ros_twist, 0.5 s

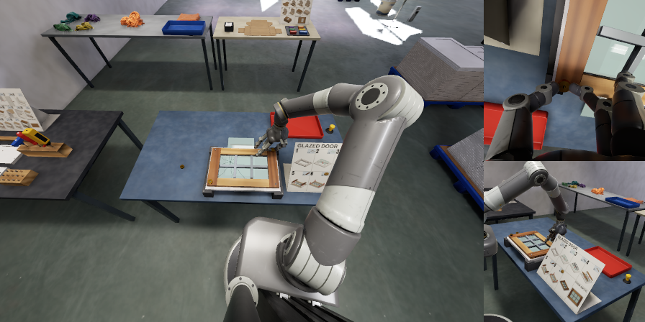R 612 101 925, 0 0 -100, -32 95 1, 17, tips 0 -22 175, 30 103 173, 0 19 178, -30 97 175. Base. Head 11 57. Camera 9 171 1681, 53 10 -84, 19 -98 0

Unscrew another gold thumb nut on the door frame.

twist: {linear: {x: 0.001, y: -0.001, z: 0.047}, angular: {x: 0.00, y: 0.00, z: 0.01}}
gripper: {position: 0.000}
thumb: {thumb_x: 0.000, thumb_y: -0.019, thumb_z: 0.012}
index: {index_x: 0.000, index_y: 0.025, index_z: -0.019}
middle: {middle_x: 0.000, middle_y: 0.045, middle_z: 0.023}
ring: {ring_x: 0.000, ring_y: 0.048, ring_z: -0.028}
cmd_vel: {linear: {x: 0.000, y: 0.000}, angular: {z: 0.000}}
head: {pan: 0.00, tilt: 0.00}
